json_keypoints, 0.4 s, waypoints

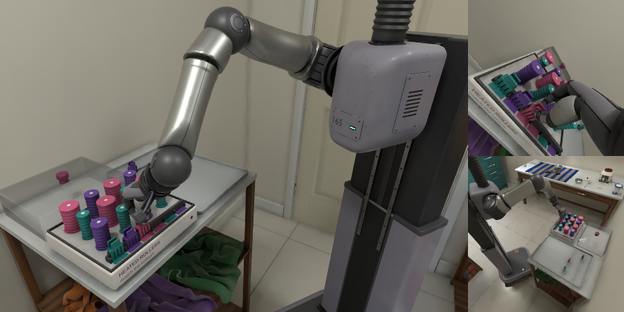R 560 -119 103, -4 -15 -99, 54 -83 10, 3, tips 13 28 104, 13 49 106, 5 37 53, -8 36 47. Base. Camera 610 445 521, -39 -80 -45, -90 44 1
{"arm": {"points": [565.1, -101.2, 221.9, 554.2, -109.5, 102.1, 566.7, -128.7, 104.5], "thumb": [13.1, 27.6, 104.2], "index": [13.3, 49.2, 105.6], "middle": [5.1, 37.2, 53.0], "ring": [-8.2, 35.7, 47.1]}, "base": [0.0, 0.0, 0.000]}

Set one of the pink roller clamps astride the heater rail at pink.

{"arm": {"points": [549.7, -111.5, 216.4, 549.3, -114.4, 96.0, 560.4, -131.7, 98.1], "thumb": [14.1, 27.6, 104.2], "index": [13.3, 48.2, 105.6], "middle": [5.0, 37.2, 53.3], "ring": [-8.2, 34.3, 48.5]}, "base": [0.1, -0.1, 0.000]}
